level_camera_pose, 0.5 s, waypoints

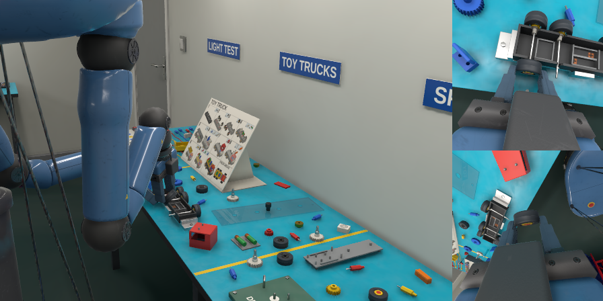R -164 508 1180, 6 97 24, -44 24 -86, 42. L -249 645 1455, 60 74 29, 43 0 -90, 42. Base. Camera 668, 0 31 95, 100 -1 0
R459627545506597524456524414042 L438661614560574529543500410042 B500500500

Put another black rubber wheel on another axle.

R459627545505597524456524413033 L441661615561574529543500410032 B500500501
